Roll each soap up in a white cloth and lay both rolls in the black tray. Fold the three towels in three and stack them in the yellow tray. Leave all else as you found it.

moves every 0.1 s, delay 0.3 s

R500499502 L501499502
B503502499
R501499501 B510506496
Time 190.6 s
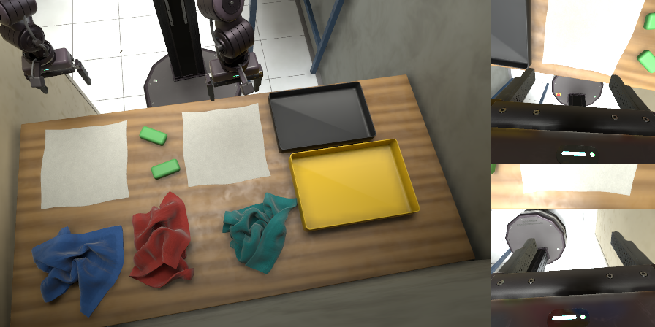C571 R385714382500600500403500475110e337619434 L505697369500600500403500475110e539612435

B521511492
L503502498 B530517489
B537521487
B542523486
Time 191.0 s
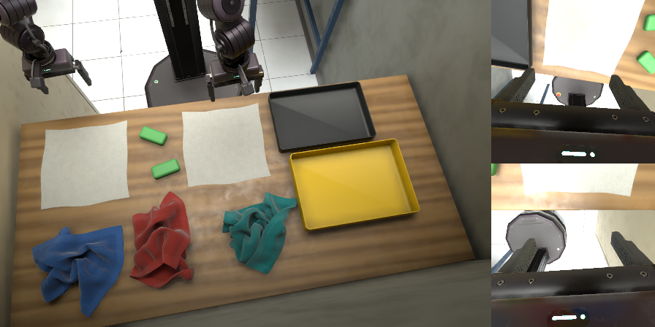C571 R386714380500600500403500476110e340619431 L506696366500600500403500476110e542612430

B545524485
B544524484
R499499503 B541523485
B536520487
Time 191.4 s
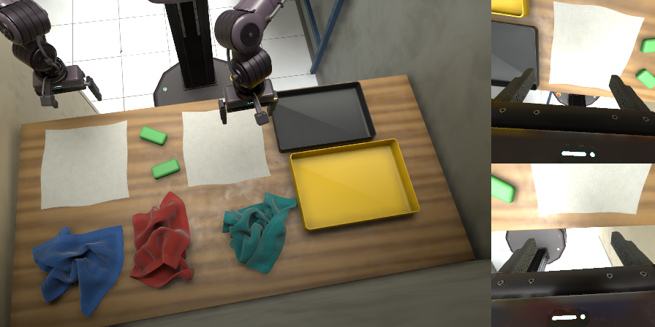C571 R395714369500600500402500479110e349619424 L514697349500600500402500480110e550612416

B528515490
B519510493
B508505497
hold
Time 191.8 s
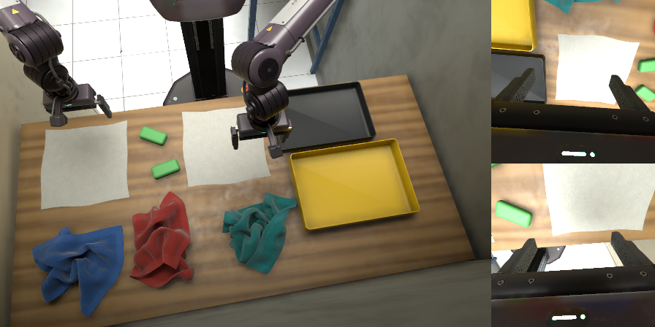C571 R404714355500600500401500484110e361619412 L522697330500600500401500484110e562612393

L499498504
hold
hold
hold
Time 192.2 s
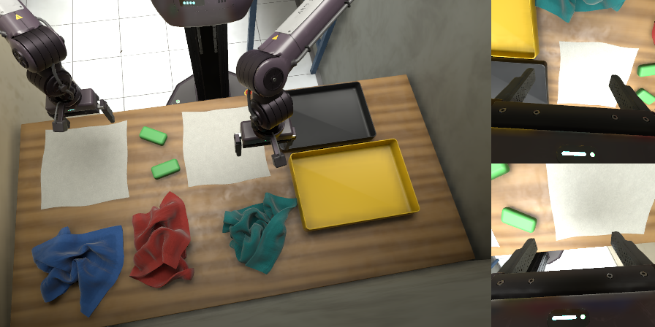C571 R404714355500600500401500485110e362619411 L522696329500600500401500485110e564612391

hold
hold
hold
hold
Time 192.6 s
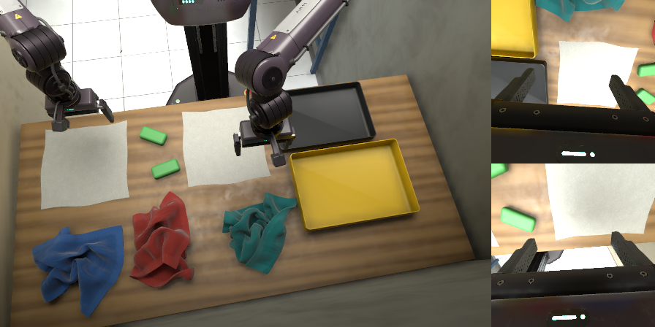C571 R405714354500600500401500485110e363619410 L523697329500600500401500485110e563612391

R500499501 L501500501
R499500500500500499500
R498500500
R497501501499500498500
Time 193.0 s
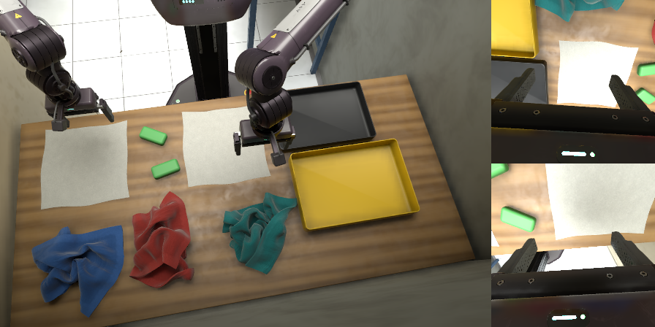C571 R404714355500600500401500485110e362619411 L522697329500600500401500485110e564612391

R496502501499500497500
R495502501499500496500
R495503501499500495500
R497506501499499494500
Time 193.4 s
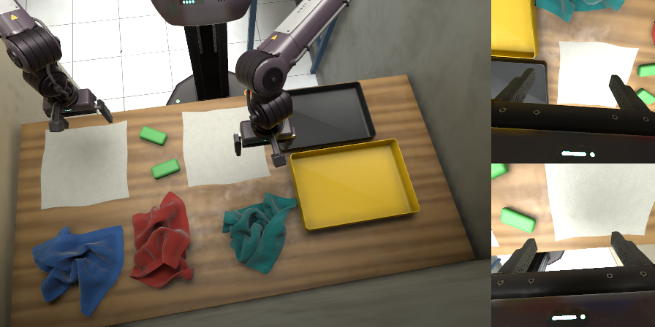C571 R403715354504600499401504484110e360622413 L523697329500600500401500485110e563612391

R498507500499499494500
R501509500499498493500
R504511501498496492500e492522507
R508512501498495492500e492529504
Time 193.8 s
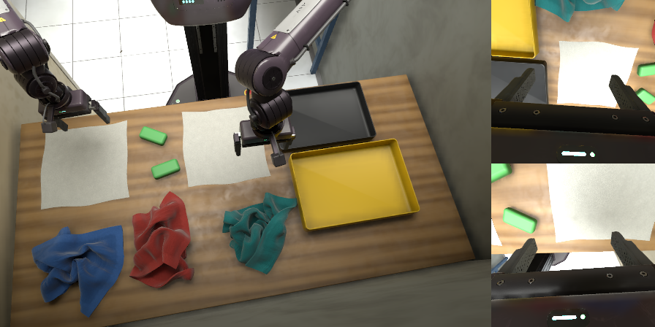C571 R401718354513599498402512483110e357629417 L522697329500600500401500485110e564612391

R512513500498494491500e494530501
R517514500498492491500e496533497
R523515499498490490500e497536493
R528515498498488490500e500536488
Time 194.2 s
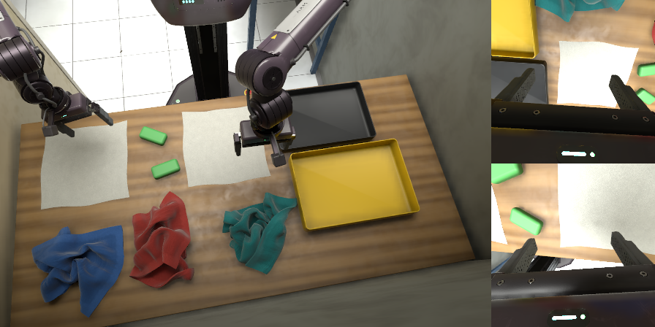C571 R405724353526597497406524476110e354639420 L523697329500600500401500485110e563612391

R533514497497486491500e502535484
R536513498496485492500e505532481
R540511497495483493500e509530476
R542509497495481493500e512525472
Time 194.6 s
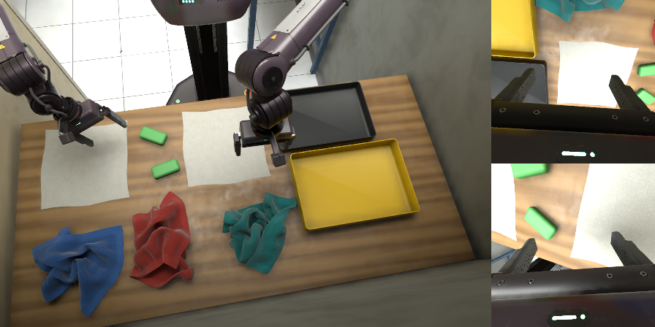C571 R414730351539592499415535461110e353650417 L522697329500600500401500485110e564612391

R542507498495479494500e515519468
R541506498494478496500e517516468
R539505499493478498500e519510467
R537503499492478499500e521503465
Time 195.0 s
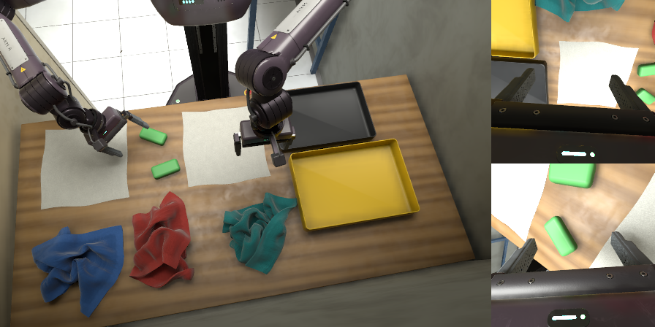C571 R434735349549587507437540433110e358664404 L523697329500600500401500485110e564612391

R533502499492477501500e522498466
R528502499492477503500e524494466
R523501497491478504500e524490469
R517501496491478505500e523486473
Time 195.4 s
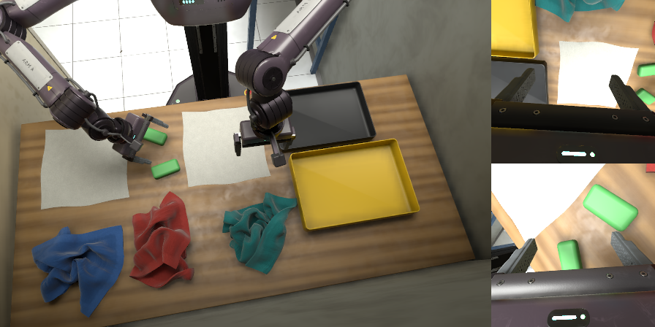C571 R451737348546588514465532412110e366666390 L523697329500600500401500485110e564612391

R511501494491479506500e523482475
R507499492491481507500e523479477
R503498490491482508500e523477480
R499497489492484509500e523478483
